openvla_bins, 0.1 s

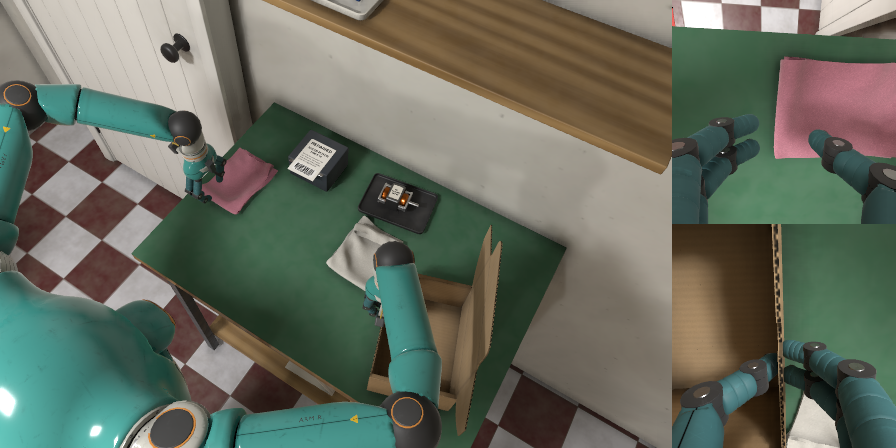R 104 186 1169, 0 51 86, -97 -19 12, 0, tips 0 -10 145, 12 5 146, -12 5 145. L -308 -94 1341, 4 46 89, 55 -75 36, 40, tips 0 29 146, 12 -28 147, -12 -28 147. Base. Camera 2007, 0 -51 -86

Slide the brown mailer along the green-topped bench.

128 132 125 128 120 115 0 128 128 128 128 127 128 128 128 128 128 128 128 128 128 128 81 128 128 128 128 128 128 128 128 128 128 128 128
